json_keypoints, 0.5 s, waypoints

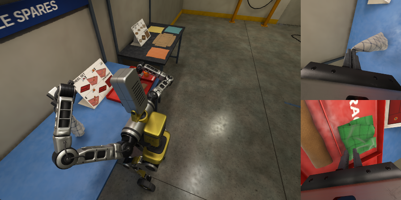R 349 -523 82, 39 1 -92, 92 2 39, 14. L 446 197 427, 71 1 -70, -70 -2 -71, 2. Base. Camera -219 475 1005, 25 -63 -74, -93 -37 0
{"right": {"points": [302.1, -524.2, 192.4, 333.7, -523.7, 75.4, 364.9, -523.1, 88.7]}, "left": {"points": [360.7, 195.7, 510.9, 438.6, 196.8, 419.0, 454.0, 197.2, 434.6]}, "base": [0.0, 0.0, 0.000]}

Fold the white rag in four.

{"right": {"points": [329.3, -535.0, 223.1, 348.7, -534.8, 103.5, 381.1, -534.3, 113.5]}, "left": {"points": [360.7, 195.7, 510.9, 438.2, 196.8, 418.5, 454.6, 197.2, 435.2]}}
